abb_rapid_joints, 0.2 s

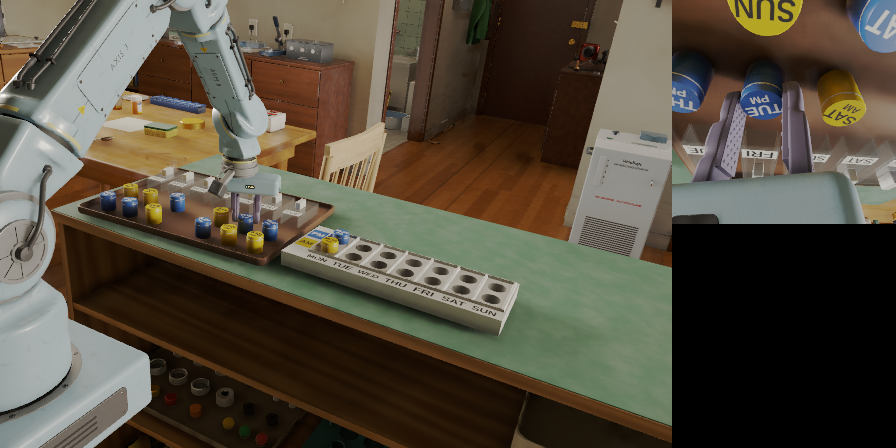R joints -4 43 2 101 -12 42 -28, 585 52 38, 0 0 -100, -41 91 0, 29. Torso joints 487. Base. Camera -247 -546 469, 83 39 -39, 45 -89 8
MoveAbsJ [-4.4,43.0,1.6,100.8,-12.3,41.8,-28.1], vmax, fine, tool0;
g_MoveTo 28.9;
Set_torso [487.0];
Set_base [0.0,0.0,0.0];

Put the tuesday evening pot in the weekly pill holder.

MoveAbsJ [-4.6,41.8,1.2,100.6,-12.2,43.4,-27.5], vmax, fine, tool0;
g_MoveTo 25.1;
